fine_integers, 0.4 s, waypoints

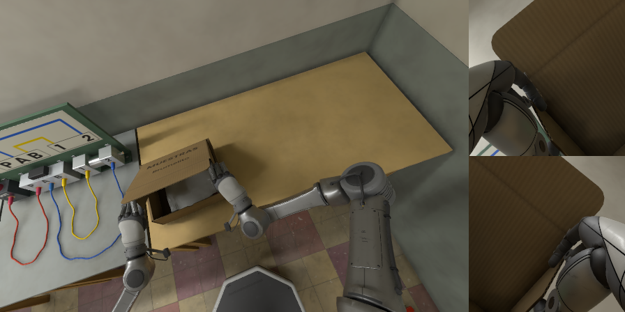R 629 -130 1013, 93 8 -36, 34 19 92, 28, tips 15 20 123, 17 81 123, 7 47 81, -11 43 72. L 628 153 1015, 93 -8 -36, -34 20 -92, 26, tips 15 -22 122, 18 -81 124, 7 -47 72, -11 -44 64. Base. Camera 319 -173 1693, 43 -5 -90, -36 -92 -12
62872,-13008,101305,12716,16379,9661,2754,1468,2043,12279,1654,8143,12281,689,4693,8059,-1077,4334,7172,62837,15349,101524,-12687,16316,-9602,2627,1497,-2174,12201,1820,-8123,12370,712,-4721,7197,-1082,-4449,6377,0,0,0

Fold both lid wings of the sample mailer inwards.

62799,-13231,100875,12499,16417,9700,909,1569,3302,11933,1890,6755,11949,689,4697,7557,-1077,4339,6683,62773,15651,100963,-12486,16421,-9685,2539,1396,-2174,12206,1721,-7940,12368,711,-4712,7583,-1081,-4405,6733,-27,3,1
